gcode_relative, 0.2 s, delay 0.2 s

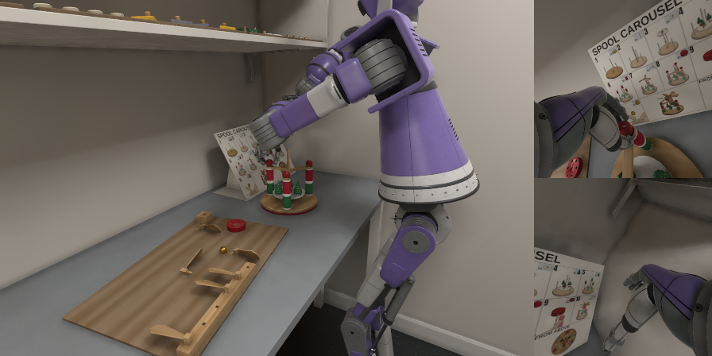R 490 -285 291, 27 -33 -91, 58 -70 42, 96, tips 15 -12 123, 21 106 124, 4 106 125, -13 107 122. L 472 -43 159, 0 -4 -100, -95 -32 1, 30, tips 15 -24 125, 24 -69 125, 6 -70 125, -10 -40 66. Base. Camera -171 945 501, 52 -79 -33, -84 -54 -4

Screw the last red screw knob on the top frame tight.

G4 P0
